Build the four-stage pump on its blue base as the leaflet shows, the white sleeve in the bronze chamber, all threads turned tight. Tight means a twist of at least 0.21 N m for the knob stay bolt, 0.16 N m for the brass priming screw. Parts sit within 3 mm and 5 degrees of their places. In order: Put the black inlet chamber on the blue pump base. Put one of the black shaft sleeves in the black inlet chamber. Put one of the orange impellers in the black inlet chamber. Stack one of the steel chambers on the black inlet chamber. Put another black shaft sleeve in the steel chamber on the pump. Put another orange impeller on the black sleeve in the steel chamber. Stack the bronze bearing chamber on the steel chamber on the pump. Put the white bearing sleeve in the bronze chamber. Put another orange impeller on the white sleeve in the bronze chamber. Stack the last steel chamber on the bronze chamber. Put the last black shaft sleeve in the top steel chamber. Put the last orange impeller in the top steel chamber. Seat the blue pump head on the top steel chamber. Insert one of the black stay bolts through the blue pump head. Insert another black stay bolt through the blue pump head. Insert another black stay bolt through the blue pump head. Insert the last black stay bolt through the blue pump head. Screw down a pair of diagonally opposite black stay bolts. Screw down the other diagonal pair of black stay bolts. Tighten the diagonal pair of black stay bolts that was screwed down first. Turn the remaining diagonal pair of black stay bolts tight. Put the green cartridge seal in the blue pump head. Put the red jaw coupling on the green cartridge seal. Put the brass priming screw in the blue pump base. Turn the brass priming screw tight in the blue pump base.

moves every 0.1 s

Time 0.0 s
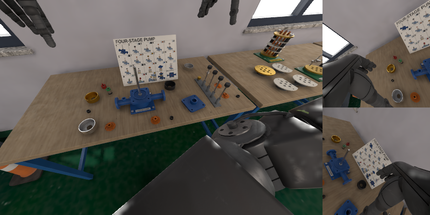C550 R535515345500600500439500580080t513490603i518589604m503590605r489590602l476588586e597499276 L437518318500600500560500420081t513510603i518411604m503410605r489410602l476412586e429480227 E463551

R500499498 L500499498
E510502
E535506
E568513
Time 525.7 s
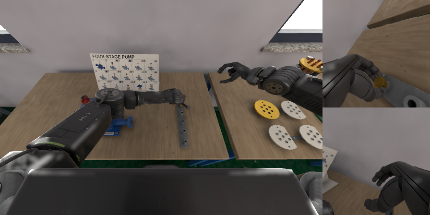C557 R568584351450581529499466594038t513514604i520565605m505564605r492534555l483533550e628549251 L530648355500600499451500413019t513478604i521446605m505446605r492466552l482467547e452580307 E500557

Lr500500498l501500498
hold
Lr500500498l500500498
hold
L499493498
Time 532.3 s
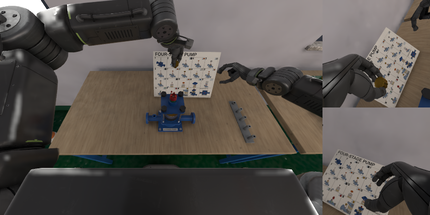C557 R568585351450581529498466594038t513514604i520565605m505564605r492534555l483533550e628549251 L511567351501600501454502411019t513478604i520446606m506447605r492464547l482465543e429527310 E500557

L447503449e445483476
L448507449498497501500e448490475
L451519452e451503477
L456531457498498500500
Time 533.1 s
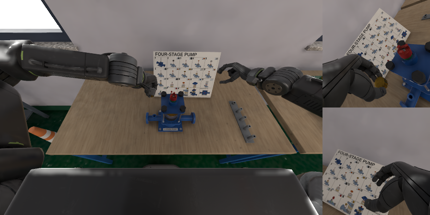C557 R569585351450581529499466594038t513514604i520565605m505564605r492534555l483533550e628549252 L487590328500600500458500409019t513478604i520446606m506447605r492464547l482465543e402533299 E500557

L498571495e504540509
Re500500501 L499571497e506543508
L499569498e505547505
L499565498
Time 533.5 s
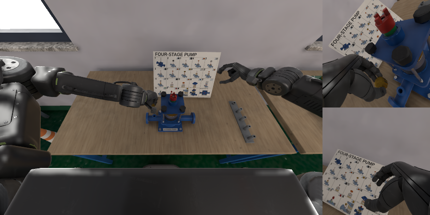C557 R569585351450581529499466594038t513514604i520565605m505564605r492534555l483533550e628549252 L487614327499600500458499409019t513478604i520446606m506447605r492464547l482465543e404547302 E500557

L499554498
L499542499
L499525499
hold
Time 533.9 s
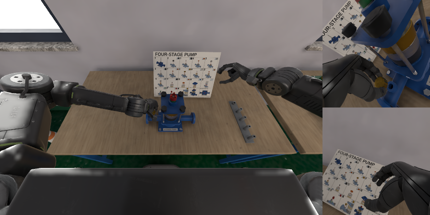C557 R569585351450581529499466594038t513514604i520565605m505564605r492534555l483533550e628549252 L487627327500600500458499409019t513478604i520446606m506447605r492464547l482465543e405558302 E500557

hold
L499500499
hold
hold
L500505501
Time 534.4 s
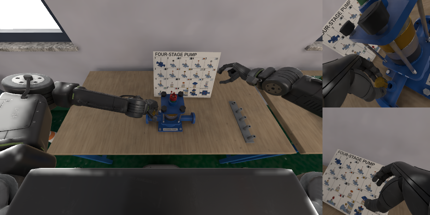C557 R569585351450581529499466594038t513514604i520565605m505564605r492534555l483533550e628549252 L487628327500600500458500409019t513478604i520446606m506447605r492464547l482465543e405559302 E500557

L501511502
L501515503
L501514502
L500511501
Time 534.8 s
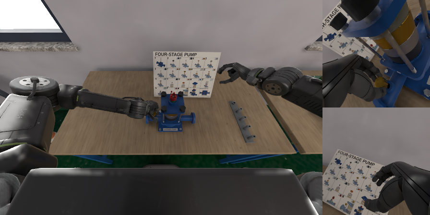C557 R569585351450581529499466594038t513514604i520565605m505564605r492534555l483533550e628549252 L488632328500600500458500409019t513478604i520446606m506447605r492464547l482465543e406562302 E500557

L500509500500500499500
L499508499
L499507499
hold
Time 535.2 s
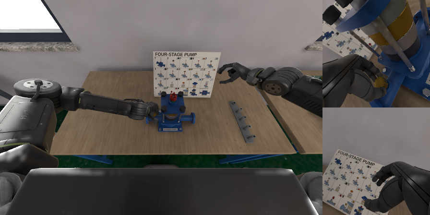C557 R568585351450581529499466594038t513514604i520565605m505564605r492534555l483533550e628549252 L488635329500600500458500409019t513478604i520446606m506447605r492464547l482465543e407564302 E500557

hold
hold
Lt502477492i498514495m499509496
Lt504466485i497519492m499514493e498510496
Lt504463482i496521491m499516492e494524489
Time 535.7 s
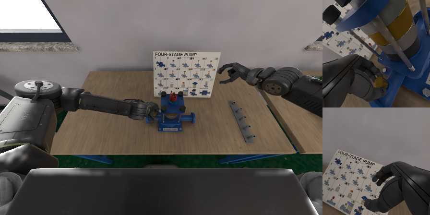C557 R568585351450581529499466594038t513514604i520565605m505564605r492534555l483533550e628549252 L488635329500600500458500409018t513478604i521447605m505448605r492464547l482465543e406564302 E500557

Li496521491m499516492e492534483
Lt505463481e492539479
L498501499500501500500t503474490i501516494m500511495e494535480
L498500498501503500500t501494499i499503499m501503499e495523485
